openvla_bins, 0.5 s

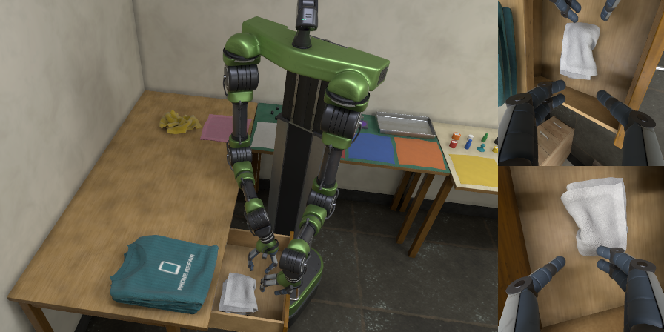R 44 426 1652, -27 88 39, -96 -29 0, 46, tips 0 -32 146, 12 31 147, -12 31 147. L 82 465 1492, -55 52 66, 83 45 33, 46, tips 0 32 146, 12 -31 147, -12 -31 147. Base. Camera 2113, 5 -76 -65

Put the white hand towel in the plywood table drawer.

131 122 133 119 126 132 93 128 128 128 128 128 128 128 128 128 106 144 144 130 138 118 93 128 128 128 128 128 128 128 128 128 128 128 128
